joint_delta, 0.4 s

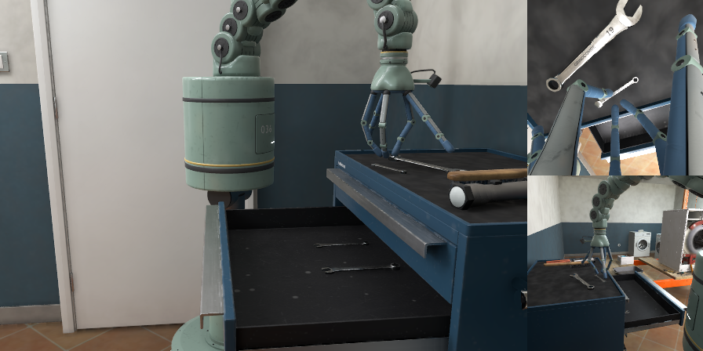R joints 8 20 10 14 -10 21 108, 557 -192 241, 0 0 -100, -62 -78 0, 21, tips 0 -17 191, 138 -45 166, 10 13 191, -10 13 191, -139 -45 165. Torso joints 287. Camera 792 -1234 400, -46 86 -20, 88 47 0

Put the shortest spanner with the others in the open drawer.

R498510503501504489502501t500500500i500500500m500500500r500500500l501501500
